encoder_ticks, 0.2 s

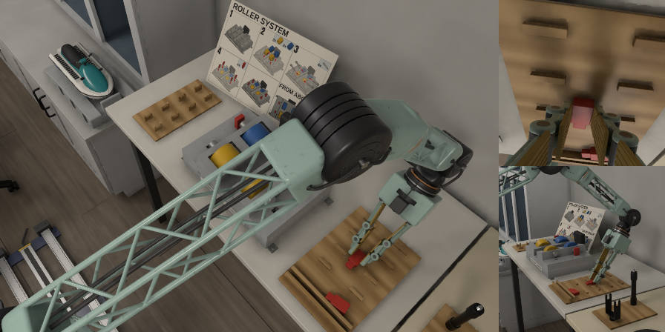R joints 13 62 71 -7 82 -9, 779 -220 31, -58 1 -82, -1 -100 0, 29. Torso joints 161. Camera 230 -343 1092, 39 41 -82, 75 -66 2
2199,2754,2855,1964,2976,1944,29,161

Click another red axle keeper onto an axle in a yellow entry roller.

2199,2751,2851,1968,2984,1937,19,161
